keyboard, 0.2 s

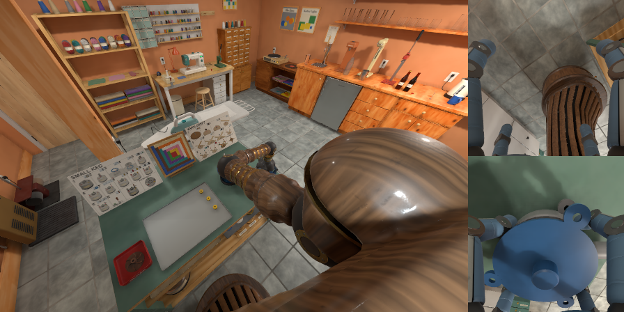R 226 957 723, 0 100 0, 99 0 15, 124, tips 0 -73 179, 72 -2 179, 0 71 179, -71 -2 179. L -465 924 -399, 0 100 0, -76 0 65, 195, tips 0 110 179, 110 0 179, 0 -110 179, -110 0 179. Base. Head -36 46. Camera 1791, 0 72 70, 100 0 0

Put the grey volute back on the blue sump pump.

R> a3 r30 x15
